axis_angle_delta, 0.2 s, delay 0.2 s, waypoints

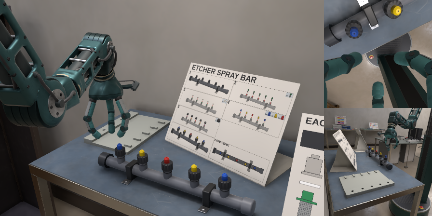R 380 294 168, -11 -21 -97, -45 -86 24, 54, tips 0 -35 153, 31 18 153, -30 17 152. Base. Camera 120 -509 556, 44 82 -37, 87 -49 -6

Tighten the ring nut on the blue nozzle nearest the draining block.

position: -0.2 -0.2 -0.6; rotation: -0.77 0.33 0.55 0.6; gripper: 5.4; thumb: 0.0 0.0 0.0; index: 0.0 0.1 0.0; middle: -0.1 0.1 0.0
base: 0.0 0.0 0.0
